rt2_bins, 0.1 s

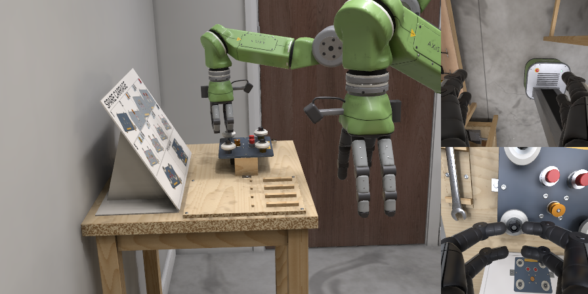R 609 -363 902, 0 0 -100, -10 100 0, 18, tips 19 -17 131, 18 17 131, -18 16 130, -18 -16 130. L 386 363 1009, 0 0 -100, 0 -100 0, 126, tips 18 74 147, 18 -74 147, -18 -74 147, -18 74 147. Base. Camera 584 1164 1336, 2 -95 -30, -100 -1 -5

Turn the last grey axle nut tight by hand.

0 126 131 128 128 128 173 220 128 128 128 128 128 128 128 128 128 128 128 128 128 128 128 128 128 128 0 128 128 128 128 128 128 128 128 128 128 128 128 128 128 128
